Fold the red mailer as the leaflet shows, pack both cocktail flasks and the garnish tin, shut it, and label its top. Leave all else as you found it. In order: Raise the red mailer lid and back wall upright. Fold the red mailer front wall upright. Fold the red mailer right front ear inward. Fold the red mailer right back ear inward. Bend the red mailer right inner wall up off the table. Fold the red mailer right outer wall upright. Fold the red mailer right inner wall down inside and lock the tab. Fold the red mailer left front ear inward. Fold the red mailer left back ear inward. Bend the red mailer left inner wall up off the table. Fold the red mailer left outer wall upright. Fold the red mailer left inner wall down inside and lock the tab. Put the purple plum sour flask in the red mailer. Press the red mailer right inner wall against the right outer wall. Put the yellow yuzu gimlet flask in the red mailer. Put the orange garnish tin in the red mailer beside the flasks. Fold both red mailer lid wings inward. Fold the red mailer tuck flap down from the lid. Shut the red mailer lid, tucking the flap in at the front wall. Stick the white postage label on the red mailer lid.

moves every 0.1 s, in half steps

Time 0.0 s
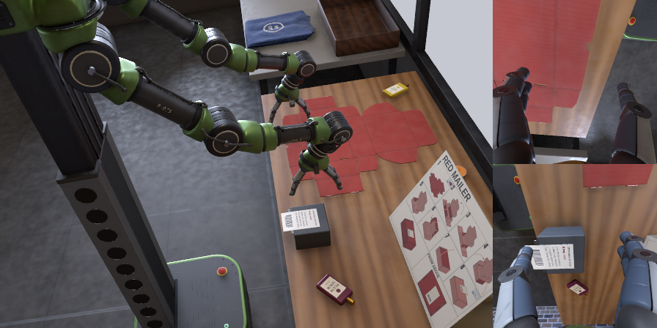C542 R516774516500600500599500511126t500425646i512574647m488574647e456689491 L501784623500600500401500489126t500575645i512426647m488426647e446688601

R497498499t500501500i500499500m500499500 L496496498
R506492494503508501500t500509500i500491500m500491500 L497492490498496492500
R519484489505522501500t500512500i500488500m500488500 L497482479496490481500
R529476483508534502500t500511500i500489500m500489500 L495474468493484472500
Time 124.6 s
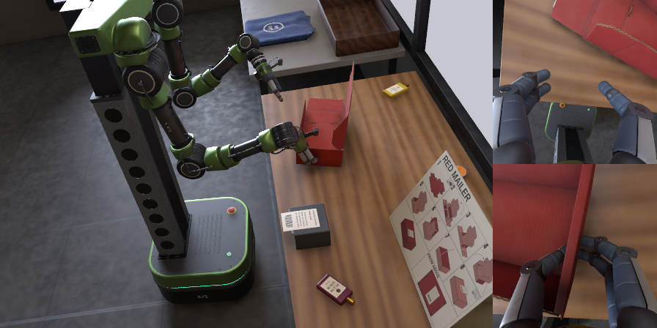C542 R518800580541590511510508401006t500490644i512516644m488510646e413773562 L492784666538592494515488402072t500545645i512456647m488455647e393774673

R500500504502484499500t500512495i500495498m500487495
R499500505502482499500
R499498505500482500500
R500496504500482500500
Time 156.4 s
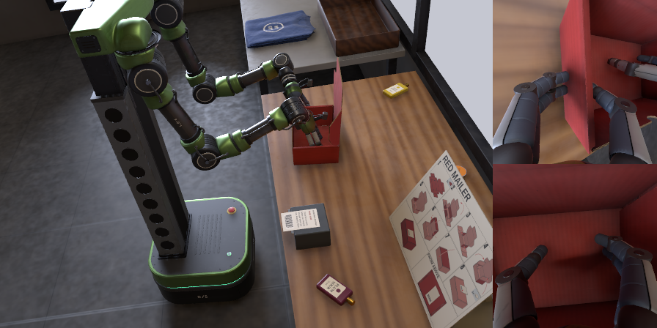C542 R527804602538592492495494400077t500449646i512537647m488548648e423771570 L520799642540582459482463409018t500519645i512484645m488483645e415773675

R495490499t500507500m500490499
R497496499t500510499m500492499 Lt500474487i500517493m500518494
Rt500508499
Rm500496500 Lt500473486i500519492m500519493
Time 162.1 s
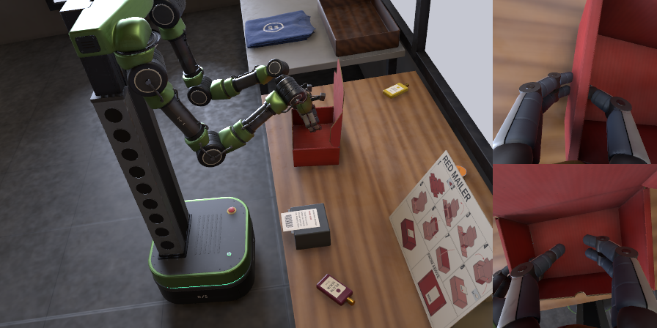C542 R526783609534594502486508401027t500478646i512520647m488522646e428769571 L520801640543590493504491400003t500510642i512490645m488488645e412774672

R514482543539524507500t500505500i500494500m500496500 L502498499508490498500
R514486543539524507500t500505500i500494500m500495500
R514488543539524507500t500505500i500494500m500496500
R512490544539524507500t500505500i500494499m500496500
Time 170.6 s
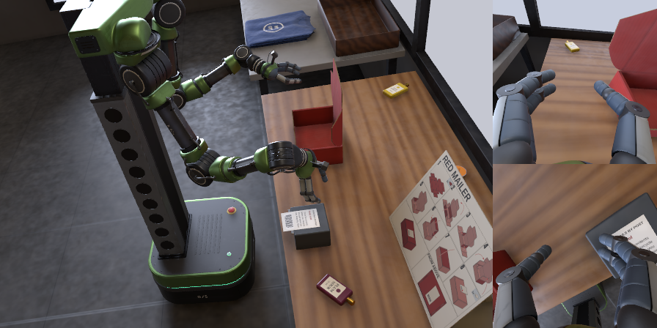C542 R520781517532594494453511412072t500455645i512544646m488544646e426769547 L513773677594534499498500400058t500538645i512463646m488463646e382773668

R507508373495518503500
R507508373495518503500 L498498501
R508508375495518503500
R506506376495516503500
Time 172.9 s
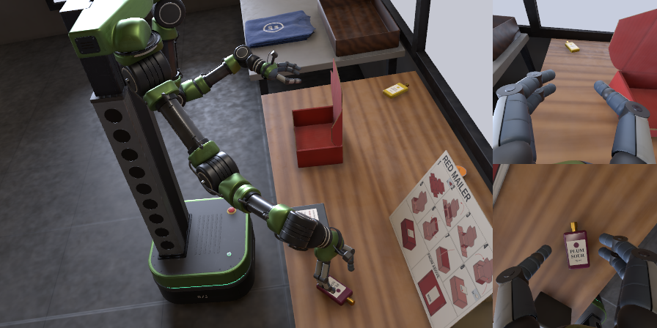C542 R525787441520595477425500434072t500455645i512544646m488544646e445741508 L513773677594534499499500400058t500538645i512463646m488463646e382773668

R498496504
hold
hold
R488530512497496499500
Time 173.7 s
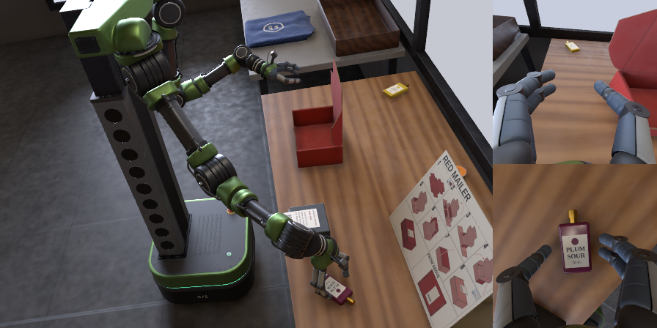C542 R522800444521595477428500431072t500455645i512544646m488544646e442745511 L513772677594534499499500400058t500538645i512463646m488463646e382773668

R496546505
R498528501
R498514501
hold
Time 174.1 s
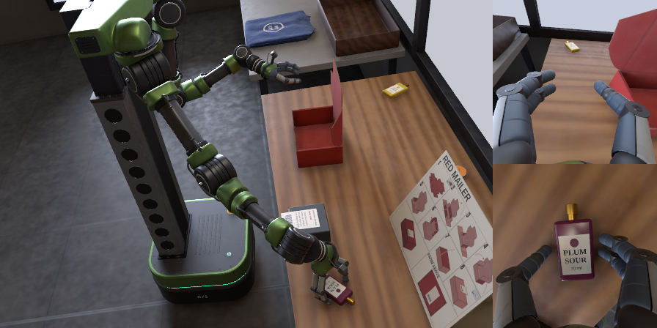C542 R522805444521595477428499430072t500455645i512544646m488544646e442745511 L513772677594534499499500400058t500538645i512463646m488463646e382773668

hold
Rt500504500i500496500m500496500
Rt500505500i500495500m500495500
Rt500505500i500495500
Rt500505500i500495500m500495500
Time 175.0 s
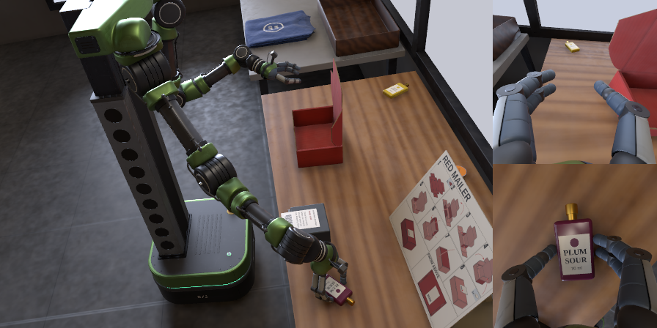C542 R521805444521595477428499430056t500464645i512535646m488539646e442745511 L513772677594534499499500400058t500538645i512463646m488463646e382773668

Rt500499500i500501500
Rt500499500m500495500
Rt500504499i500497499m500498500
Rt500511498i500492499m500494500
Rt500516497i500487498m500489499
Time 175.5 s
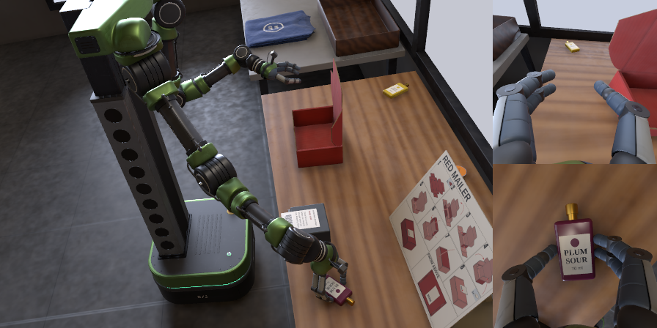C542 R521805444521595477428499430053t500466645i512536646m488537646e442745511 L513772677594534499499500400058t500538645i512463646m488463646e382773668

Rt500515497i500486498m500488499
Rt500514497i500485498m500487499
Rt500514497i500484498
Rm500487498
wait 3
R499496503
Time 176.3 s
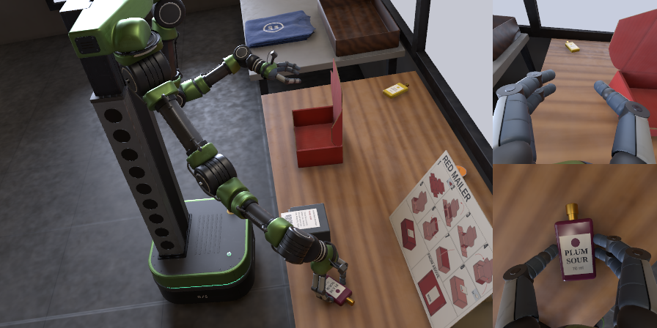C542 R521805444521595477428499430051t500468645i512535647m488536646e442745511 L513772677594534499499500400058t500538645i512463646m488463646e382773668

R499476503
R499450505
R497418518500498500500
R492404542500494500500
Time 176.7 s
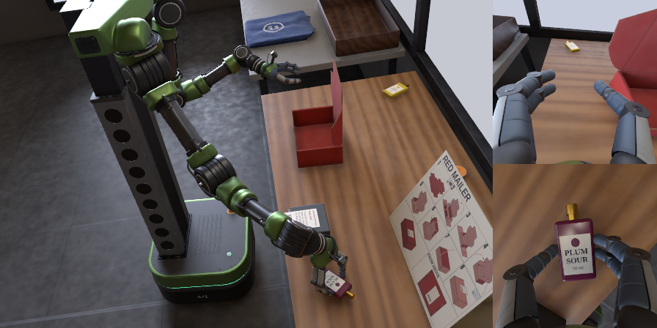C542 R521796446521595477429499430051t500468645i512535647m488536646e441746512 L513772677594534499499500400058t500538645i512463646m488463646e382773668

R488418574500490500500
R483444605500486500500
R481462622500484500500
R480468628500484500500
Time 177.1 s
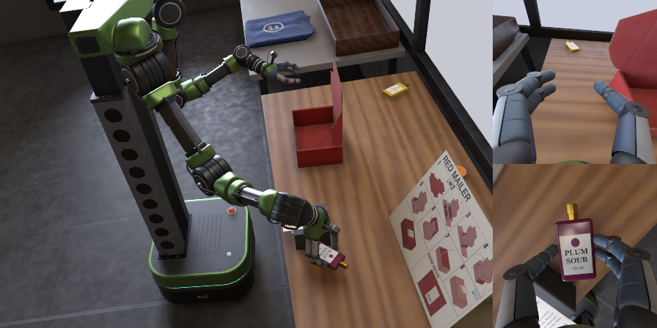C542 R519786464524595479435499424051t500468645i512535647m488535646e437755521 L513772677594534499499500400058t500538645i512463646m488463646e381773668

R480470628502484499500
R481472629503484501500
R481476629501482502500
R481480629501482502500
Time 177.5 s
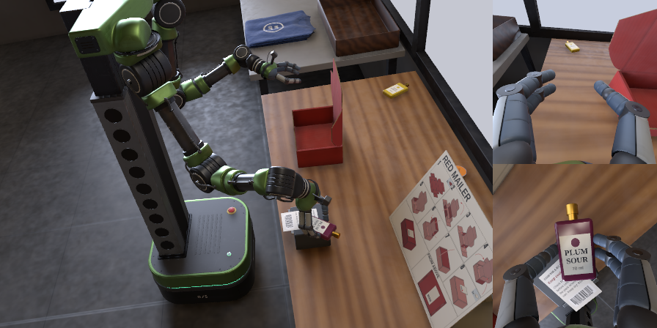C542 R516781486525595481443499418051t500468645i512535647m488535646e432763533 L513772677594534499499500400058t500538645i512463646m488463646e381773668

R481484629500482500500
R481486629502484499500
R482488631502484499500
R480490632501484502500
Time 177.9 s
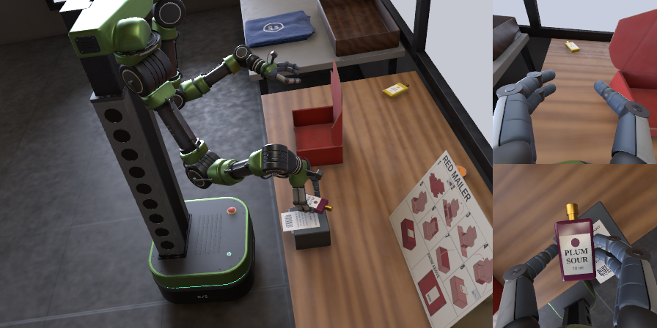C542 R512779510528595484451499413051t500468645i512535647m488535646e427768544 L513772677594534499499500400058t500538645i512463646m488463646e381773668

R482492631501482502500
R485492629501482502500
R494494629502482499500
R501496629502484499500
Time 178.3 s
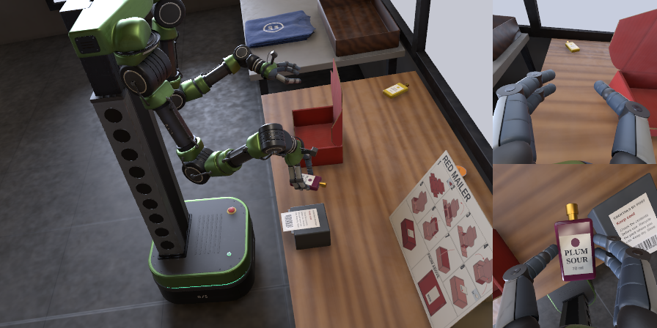C542 R511778533528595487461499408051t500468645i512535647m488535646e422771553 L513772677594534499499500400058t500538645i512463646m488463646e382773668

R509498629502484499500
R516498627500484500500
R521500627500482500500
R524500628502482499500
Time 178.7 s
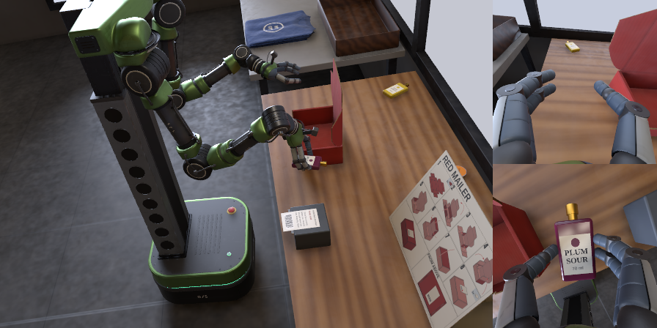C542 R513778553529595489469499405051t500468645i512535647m488535646e421772559 L513772677594534499499500400058t500538645i512463646m488463646e382773668

R524502628502482499500
R523500626503484501500
R523500626501484502500
R523500626502484499500
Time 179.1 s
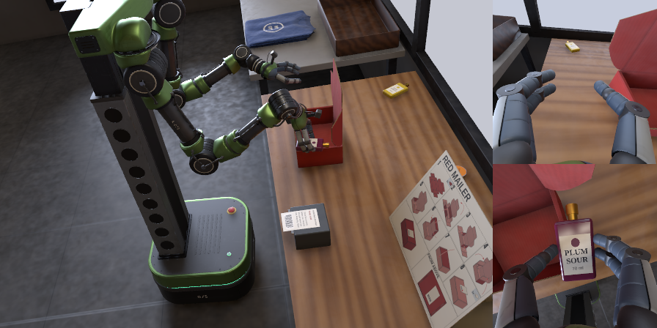C542 R519779579530595493481499402051t500468645i512535647m488535646e424771563 L513772677594534499499500400058t500538645i512463646m488463646e382773668

R523500626502484499500
R522500624502484499500
R522500624502482499500
R522502624502482499500
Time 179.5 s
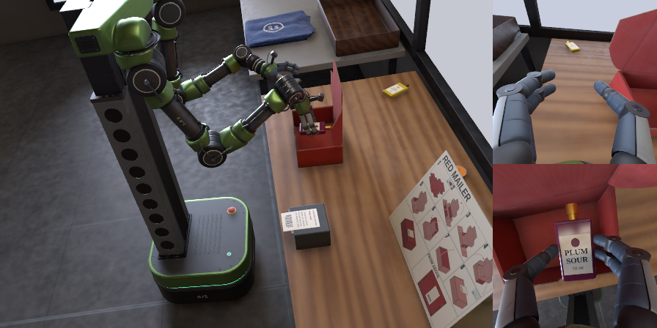C542 R523779602531595496491499400051t500468645i512535647m488535646e430769570 L513773678594534499499500400058t500538645i512463646m488463646e381773668

R523500623502484499500
R521500615500486500500
R514498580500490500500
R504498539
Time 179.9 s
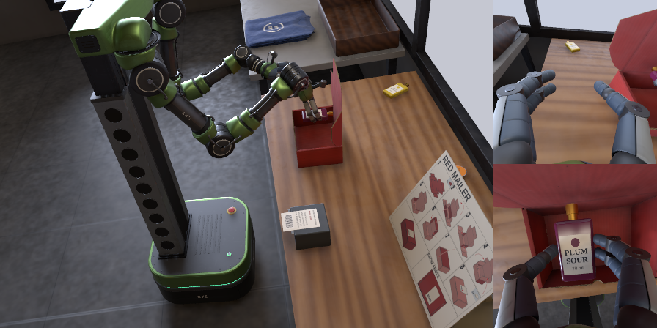C542 R527780621530595498499499400051t500468645i512535647m488535646e436765577 L513773678594534499499500400058t500538645i512463646m488463646e381773668

hold
hold
R498498497
hold
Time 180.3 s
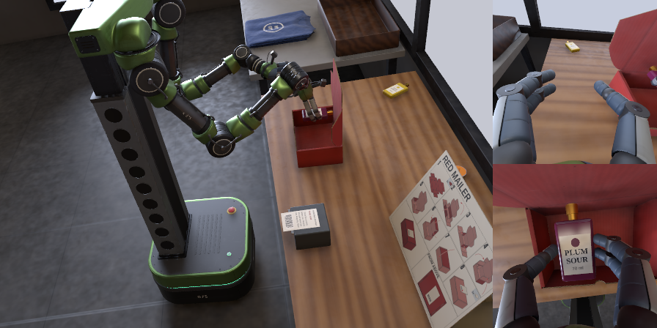C542 R527780621531595499499499400051t500468645i512535647m488535646e437765578 L513772678594534499499500400058t500538645i512463646m488463646e381773668

hold
R498498497
R500500496
hold
R498500497
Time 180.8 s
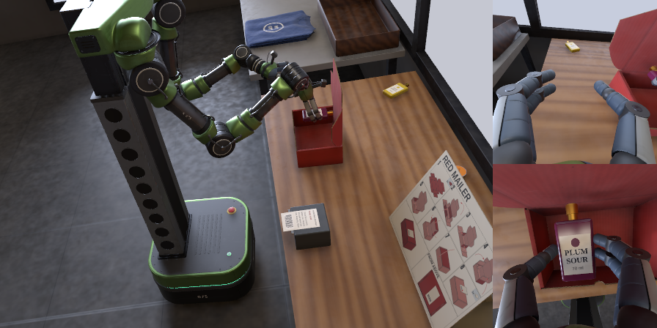C542 R527780621531595499499499400051t500468645i512535647m488535646e437765577 L513773678594534499499500400058t500538645i512463646m488463646e381773668

hold
hold
hold
R497528495
R495560491502500499500
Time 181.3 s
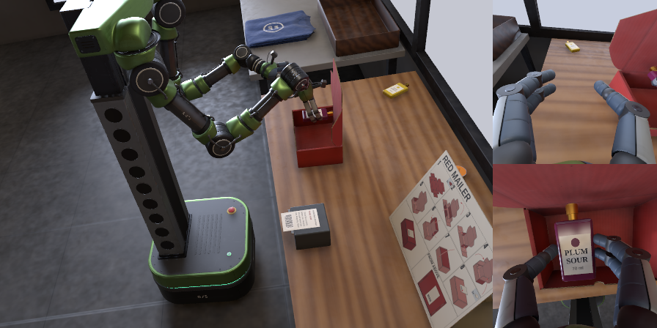C542 R527781620531595499499499400051t500468645i512535647m488535646e436765577 L513773678594534499499500400058t500538645i512463646m488463646e381773668

R495586491
R497588495
R497578499
R497566499
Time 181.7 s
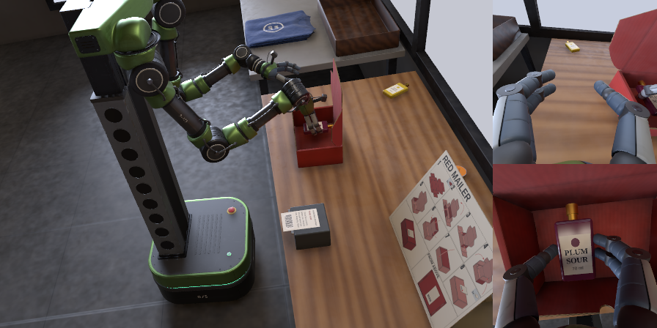C542 R526796619531595500499500400051t500468645i512535647m488535646e431768575 L513773678594534499499500400058t500538645i512463646m488463646e381773668

R497550499
R497536499
R497520499
hold
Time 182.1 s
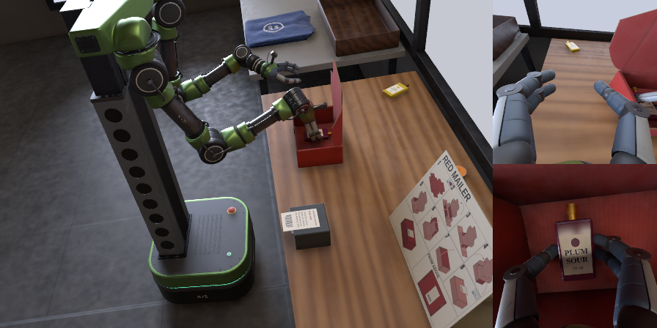C542 R526804619531595500499500400051t500468645i512535647m488535646e429769574 L513773678594534499499500400058t500538645i512463646m488463646e381773668

hold
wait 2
Rt500511498i500489498m500491499
Rt500504500i500496500m500497500
Rt500499500i500501500m500501500
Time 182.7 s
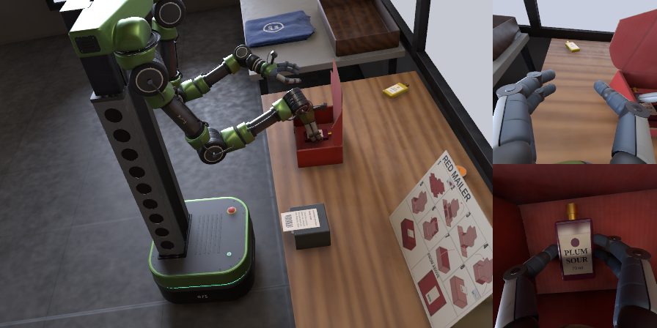C542 R526804619531595500499500400052t500467646i512535647m488536646e429769574 L513773678594534499499500400058t500538645i512463646m488463646e382773668

Rt500498500i500502500m500502500
Rt500497500i500503500m500504500
Rt500496500i500504500m500504500
Rt500493500i500505500m500507500
Ri500503500m500505500
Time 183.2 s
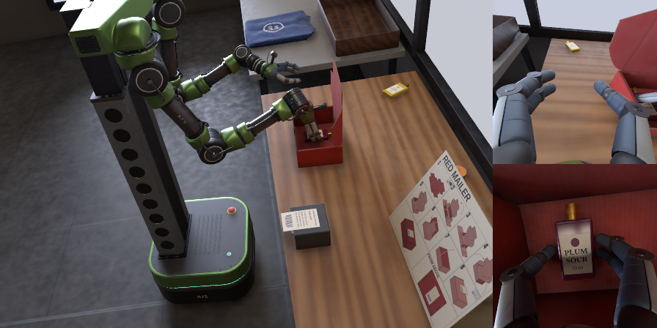C542 R526804619531595500499500400064t500460646i512540647m488542646e429769574 L513773678594534499499500400058t500538645i512463646m488463646e382773668

Rm500503500
hold
Rm500498500
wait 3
R500494500
R500472500
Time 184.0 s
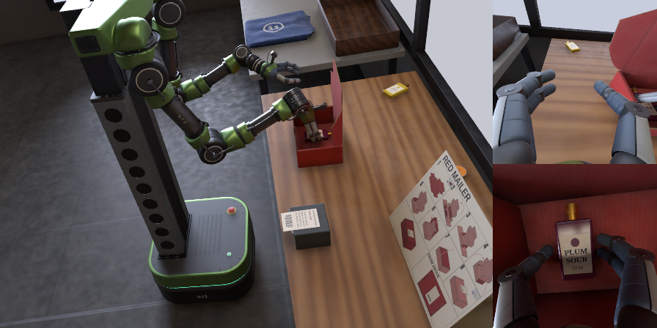C542 R526804619531595500499500400066t500458645i512541647m488541646e429769574 L513773678594534499499500400058t500538645i512463646m488463646e382773668

R499444498
R493418488
R486404476
R482406453499500498500
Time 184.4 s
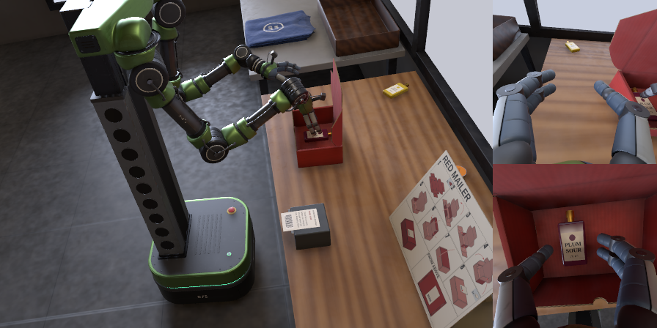C542 R525790617531595500499500400066t500458645i512541647m488541646e431768574 L513773678594534499498500400058t500538645i512463646m488463646e382773668

R480418431
R482450406500500496500
R485478391500500493500
R487496383499500491500
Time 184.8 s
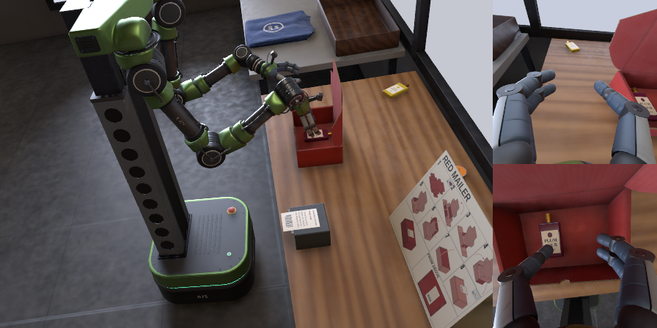C542 R522781600535594500500500400066t500458645i512541647m488541646e429769570 L513773678594534499498500400058t500538645i512463646m488463646e382773668

R489502386499500491500
R494502422
R497502463
hold
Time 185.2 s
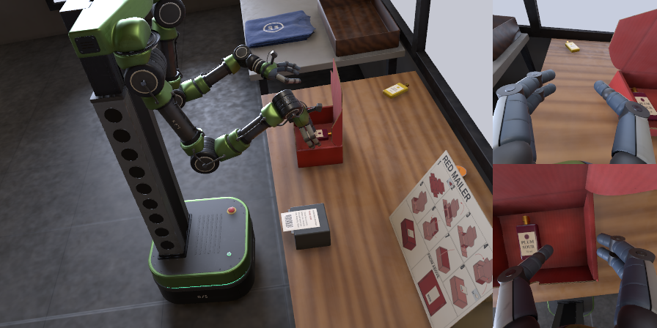C542 R522782587538593500500500400066t500458645i512541647m488541646e424771565 L513772677594534499498500400058t500538645i512463646m488463646e382773668

hold
hold
R497498499
hold
hold
R497498499
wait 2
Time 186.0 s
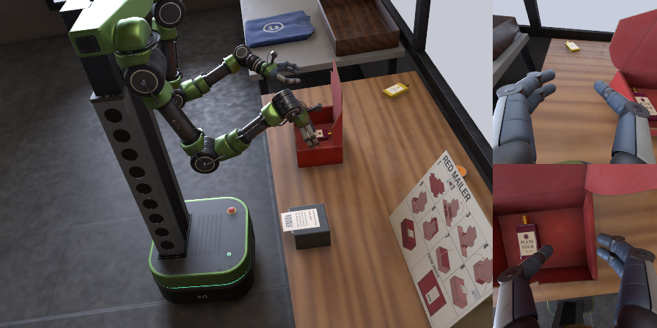C542 R521782587538593500500500400066t500458645i512541647m488541646e424771565 L513773678594534499499500400058t500538645i512463646m488463646e382773668

R493506488496502498500t500505500i500495500m500495500 L501496474492498514500t500495500i500505500m500505500
R490514476493502492500 L504494447486496527500
R488522468492502491500t500505500m500495500 L506492427482494536500t500495500i500505500m500505500
R489526469492502491500t500505500i500495500m500495500 L507492424480494537500t500495500i500505500m500505500
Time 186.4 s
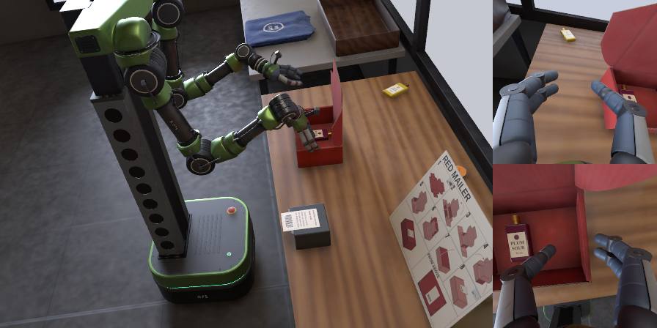C542 R520785583541591496498496400057t500463645i512537647m488537647e421772565 L514772668587549498502492400048t500533645i512468647m488468647e384773670

R490532476491502493500t500505500i500495500m500495500 L507494424478494538500t500495500i500505500m500505500
R494536482493504495500t500505500i500495500m500495500 L507494424478494538500t500495500i500505500m500505500
R498540492t500505500i500494500m500495500 L507494424478494541500t500495500i500505500m500505500
R500542496496502498500t500505500i500494500m500495500 L507494424478494541500t500495500i500505500m500505500
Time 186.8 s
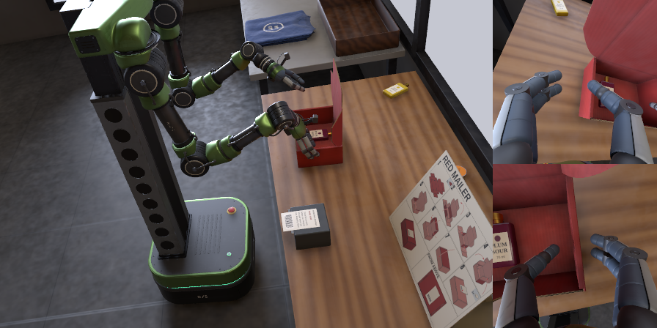C542 R520791580543590492496493400045t500469646i512531647m488531647e415773564 L515772655573568493509480402037t500527645i512473647m488474647e393774674

R500542500t500505500i500494500m500495500 L509494425479494540500t500495500i500505500m500505500
R500540500496502500500t500505500i500494500m500495500 L509494425478494538500t500495500i500505500m500505500
R498534501t500505500i500494500m500495500 L511496420478494538500t500495500i500505500m500505500
R498530501497502499500t500505500i500494500m500495500 L514498413476494537500t500495500i500505500m500505500
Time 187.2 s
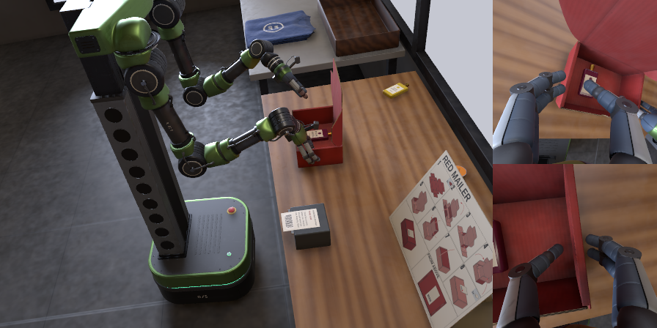C542 R520798580543589489495490401033t500475646i512524647m488525647e413773564 L517772640555582486519471406025t500521645i512479647m488479647e407774673

R498524501497500499500t500505500i500494500m500495500 L520502407475492533500t500495500i500505500m500505500
R498520501497500499500t500505500i500494500m500495500 L526506401472492528500t500495500i500505500m500505500
R498512501t500505500i500494500m500495500 L530508401474490522500t500495500i500505500m500505500
Rt500505500i500494500m500495500 L531510403473490518500t500495500i500505500m500505500
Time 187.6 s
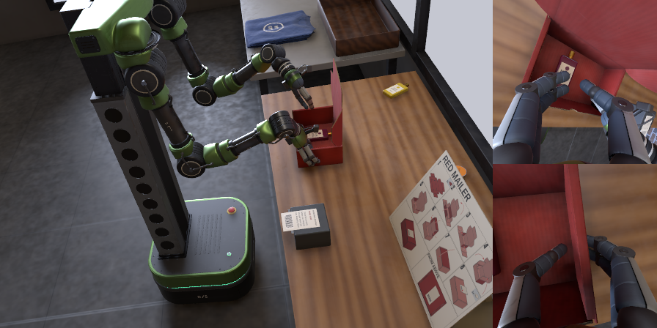C542 R520802580543589488495489401022t500480646i512518647m488520647e412774564 L521773625543587476529462412015t500516645i512484647m488484647e418773670

R499500498t500505500i500494500m500495500 L531510403474490515500t500495500i500505500m500505500
Rt500505500i500494499m500495500 L531512403474490515500t500495500i500505500m500505500
Rt500505500i500499499m500495500 L533510402476490514500t500495500i500505500m500505500
Rt500505500m500495500 L531512403476490514500t500495500i500505500m500505500
